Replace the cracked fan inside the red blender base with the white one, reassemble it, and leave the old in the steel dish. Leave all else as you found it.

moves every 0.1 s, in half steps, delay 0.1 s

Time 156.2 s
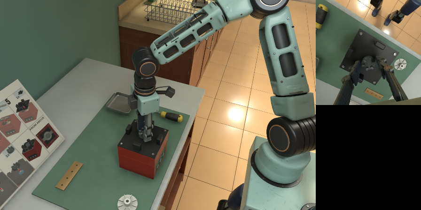C541 R497667407500600500531500405047e572555421

R500500500500614500500
R500500500500614500500
R500500500500616500500e493480460
R500500500500614500500
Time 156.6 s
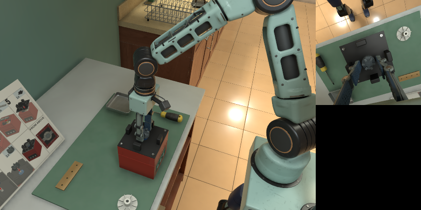C541 R496667407500600500447500415047e570549411

R500500500500614500500
R500498500500614500500e494486468
R502500499500614500500
R500502500500614500500
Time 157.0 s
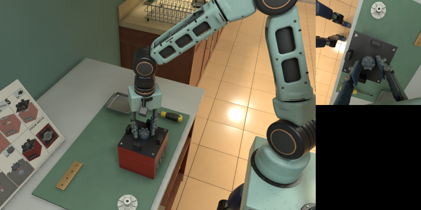C541 R497667407500600500401500485047e568546403

R499500498500616500500
R500498500500614500500e495494476
R501500502500598500460
R501500502500518500460
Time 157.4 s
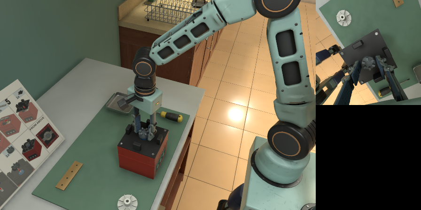C541 R497667407500600500419500558047e566544396

R499500498500432500460
R500500500500392500460e508506527
R500500500500384500500
R500500500500384500500
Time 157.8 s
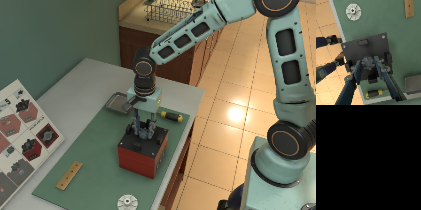C541 R497667407500600500403500523036e566545398

R500500500500384500500e511510534
R500500500501386502500
R502500499500384500500
R500500500500386500500e512516541
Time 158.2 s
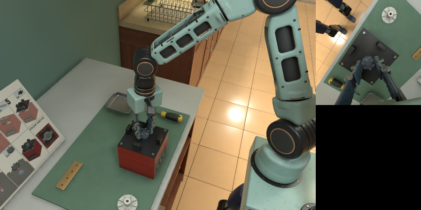C541 R496667407500600500414500449036e568547405

R500500500498386501500
R500500500500386500500
R502500499500386500500e511524545
R502500499500386500500
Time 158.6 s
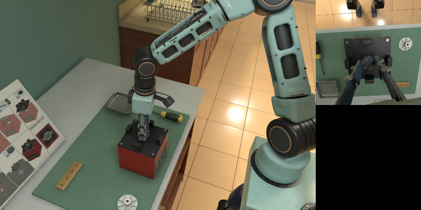C541 R496667407500600500494500400036e570550413

R502500499500384500500
R500500500500384500500e509536550
R500500500500386500500
R500500500500386500500
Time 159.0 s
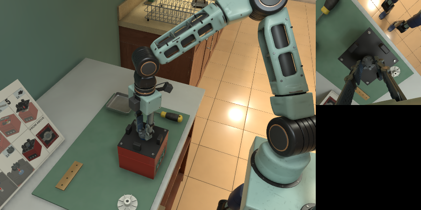C541 R496667407500600500573500432036e573557424

R500500500500386500500e506542547
R501500502500386500500
R501502502500386500500
R500502500500386500500e502546538
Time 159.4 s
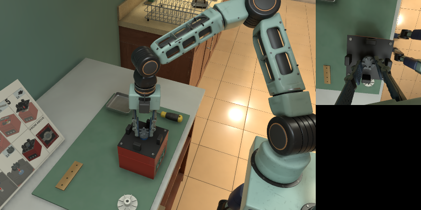C541 R496667407500600500600500501036e574566434

R500500500500384500500
R500500500500386500500e500546532
R500500500500386500500
R500502500500384500500
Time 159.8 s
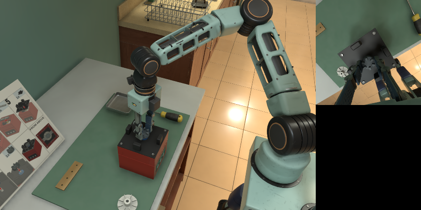C541 R497667407500600500555500584036e574576441

R500500500500394500500e499542524
R500500500500432500500
hold
R500498500
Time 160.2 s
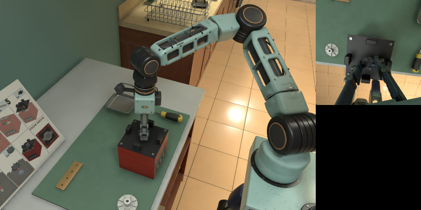C541 R496667407500600500497500600036e574584446

R500496500
hold
hold
hold
R504472511500518500500
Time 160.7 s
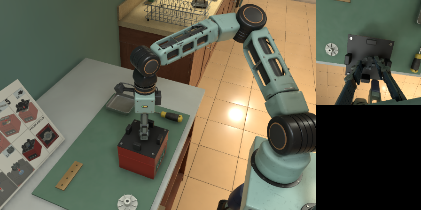C541 R496666407500600500496500600036e574584446

R512446530500542500500
R527438564500572500500e561458491
R540452596500596500500e576460492
R541500606500604500500e569474495
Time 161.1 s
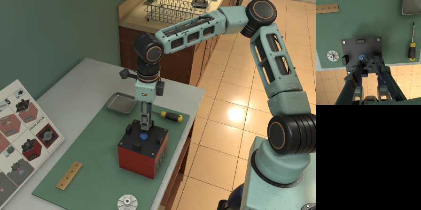C541 R499657415500600500527500596036e581577444

R538552597500604500500e547492499
R526598573500604500500e521504505
R519620548502604499500e495512508
R512632530502606499500e476520509
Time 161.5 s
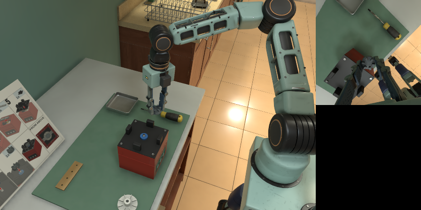C541 R508666435500600499588501548036e592575445

R507634517500604500500e466526511
R504614509500584500500e463528510
R501584504503556501500e469524510
R500552500503528501500
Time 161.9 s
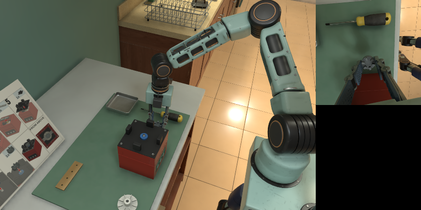C541 R510691440500600499598499482036e585581447

R499526498
R501512497
R499502498500500500500
hold
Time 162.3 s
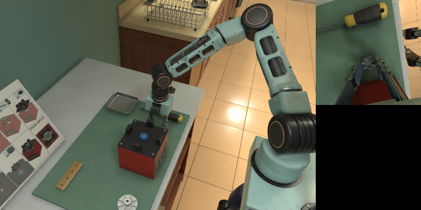C541 R510702440500600500593500464036e582584448

hold
R500500500
R500502500
R500504500
R500508500
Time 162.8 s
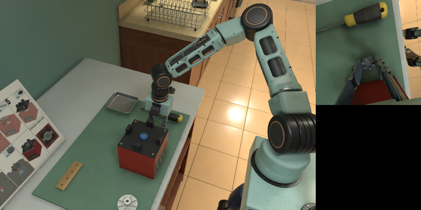C541 R510702440500600500593500464036e582584448

R500510500
R500510500
R500508500
R500506500
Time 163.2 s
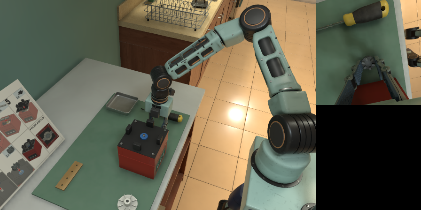C541 R510704440500600500593500464036e582585449

R500500500
hold
hold
hold
hold
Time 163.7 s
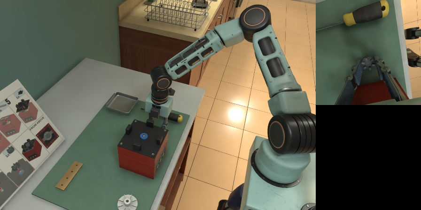C541 R510704440500600500593500464036e581585449

hold
R500500500500500500511
hold
hold
hold
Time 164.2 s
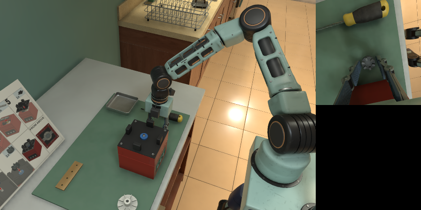C541 R510704440500600500593500464048e581585449

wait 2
R502474499500500500493
R502442499
R498406494e526452479
R493380488e530444471
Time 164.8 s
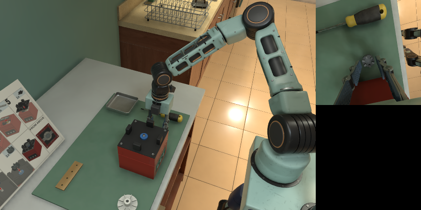C541 R510698440500600500593500464041e583581447

R491372476e524440463
R485374461e514442458
R475390437e495450459
R467412414
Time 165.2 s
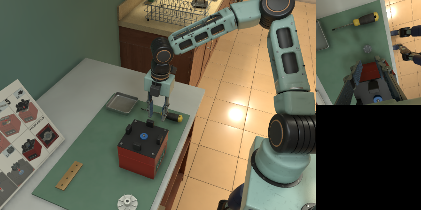C541 R508671434499600501593501464040e589568439

R457454396
R456496393
R467522421
R483530455e464512501
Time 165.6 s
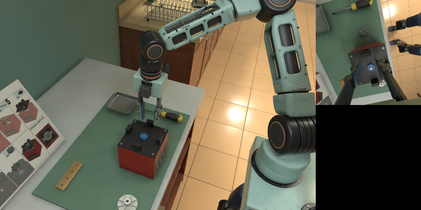C541 R499660414500600501593500464040e580560431

R495524481
R498514494
R499506498
hold
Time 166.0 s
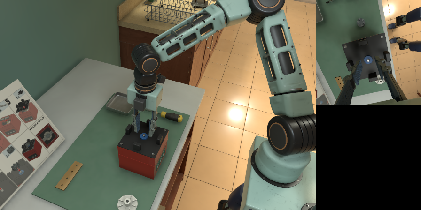C541 R497664407500600501593500464040e574562431

hold
R500514500
R500524500
R500524500
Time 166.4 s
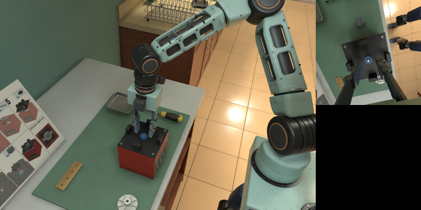C541 R497666407500600500593500464040e574563431

R500518500
R500512500
R498508501
hold
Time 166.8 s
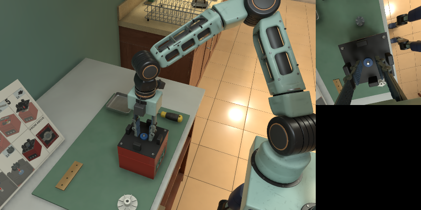C541 R497670407500600500593500464040e572564432

R500500500
R500500500500500500460
R500500500
hold
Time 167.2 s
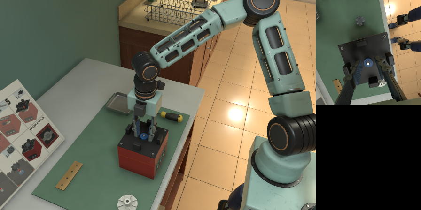C541 R497671407500600500593500464039e572564432

hold
hold
hold
hold
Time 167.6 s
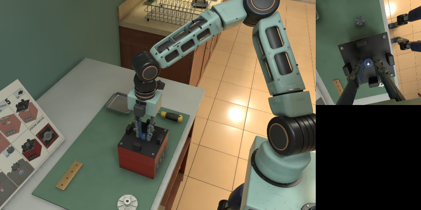C541 R497671407500600500593500464027e572564432

hold
R500478500
R500456504
R497438531
R491438564e528502511
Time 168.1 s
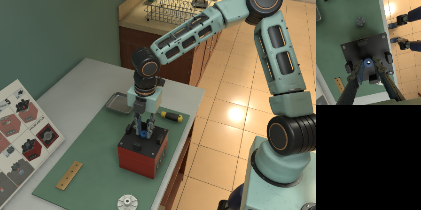C541 R496666408500600500593500464027e574562431

R486464596
R482500614
R483542612
R487576598
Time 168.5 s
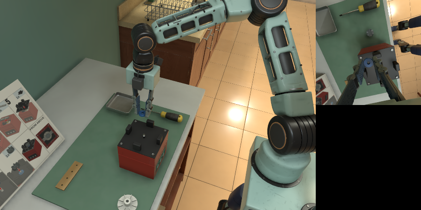C541 R494658426500600499593500464027e578566435

R489600575e482564541
R491614555e480568538
R495622536e477564530
R496620523e475562525
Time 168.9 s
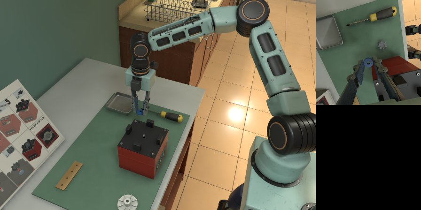C541 R492678444501600499593499464027e574579444

R497596510e479548517
R499566503e485534510
R500540500
R499522498
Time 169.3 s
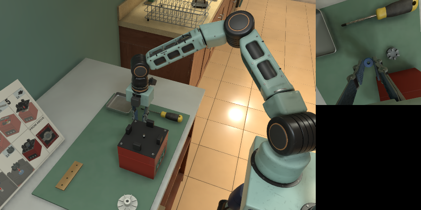C541 R491697447500600500593499464027e569590448

R501510497
hold
hold
hold
R498502501
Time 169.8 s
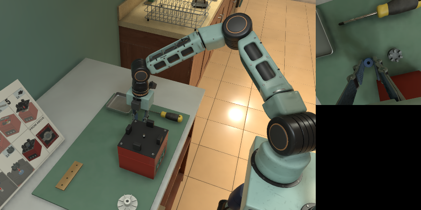C541 R491702447500600500593500464027e569591448

R498504501
R500508500
R500510500
R500510500
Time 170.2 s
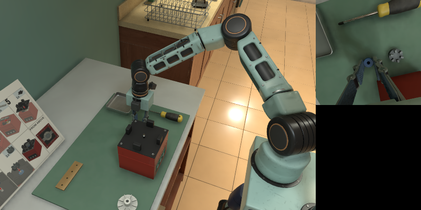C541 R491703447500600500593500464027e568592448

R500508500
R500506500
R500506500
R500508500
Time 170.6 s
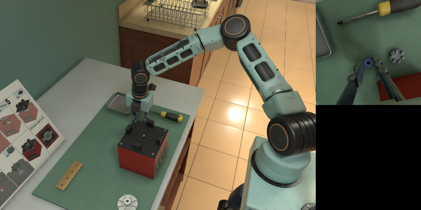C541 R491704447500600500593500464027e568593448

R500500500
hold
hold
hold
hold
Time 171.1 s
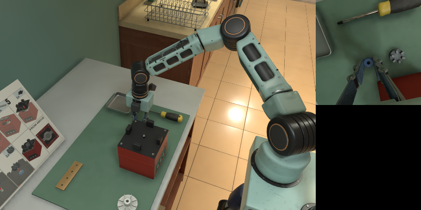C541 R491704447500600500593500464027e568593448

hold
R500500500500500500513
hold
hold
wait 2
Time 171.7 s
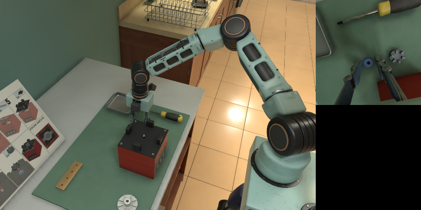C541 R491704447500600500593500464040e568593448

hold
R506476500500500500512
R513448501
R530414505
R543392507e564436488
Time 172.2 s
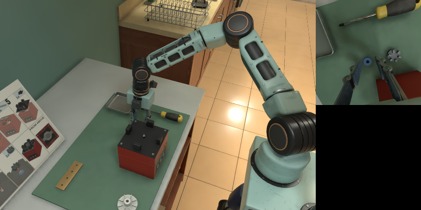C541 R492699447500600500593500464048e570589447

R559376514e579432482
R567374519497506499500e582428472
R568378521497536497500e573426461
R564386522496570495500e557430452
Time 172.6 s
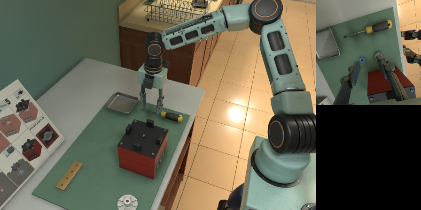C541 R504673450499600500593501463052e586573443

R558404522491590488500e532446455
R552418523485600484500e508464467
R543434522479602480500e496480480
R538442520477604479500e492490490
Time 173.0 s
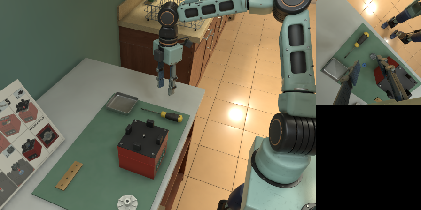C541 R517651455504600493553492416052e595561433

R535448519477602479500e493498498
R533454519476600477500e497502503
R531460518472600479500e501506508
R528466517470598479500e508510510
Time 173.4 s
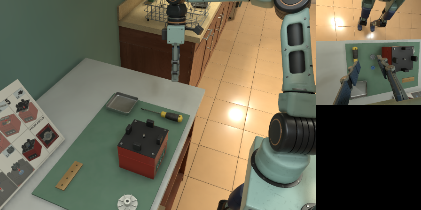C541 R525639459505596471477473406052e594559432

R526470518468598478500e517512511
R524474518465596481500
R522480517461596483500
R520484518460594486500
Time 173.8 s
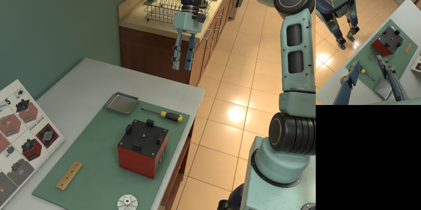C541 R531632462489586450417464457052e598561434

R517486517457594489500
R515492518454594492500e562492482
R514498518452592497500e568490476
R511502517449592503500e565482464
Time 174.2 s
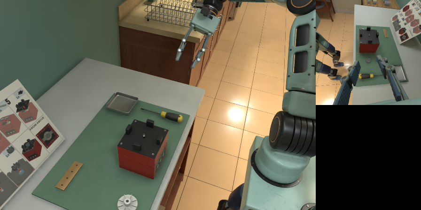C541 R535630466456570444411470534052e609560432

R508510516451590511500e564478456
R507518517451590517500e563480452
R505528517452588525500e566490455
R502538516458588531500e573504463
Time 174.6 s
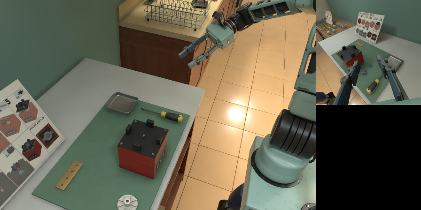C541 R537632470418547466457491590052e623556423

R499550515473578536500e588532483
R495560510489570539500e604570507
R491574505502558532500
R486596497515540518500
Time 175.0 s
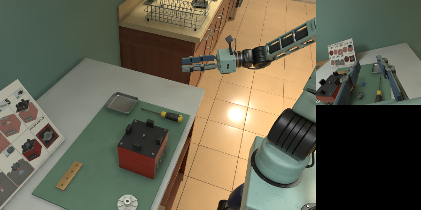C541 R537642473403518514516509598052e642564420

R479614491524526508500
R472632483516512502500
R468638478e493646565
R468636474e485638549
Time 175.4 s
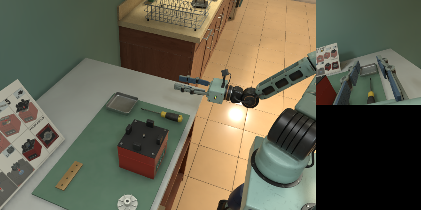C541 R533667471407505536536501593052e654597434

R473624474e477622535
R481594479e480588521
R490558487
R496532495
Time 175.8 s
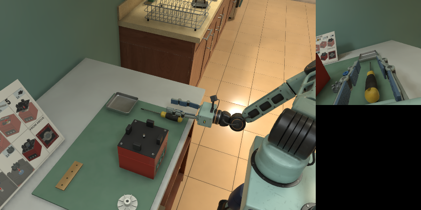C541 R527691467407505536536500593052e650624442

R500516500
hold
R500502500
hold
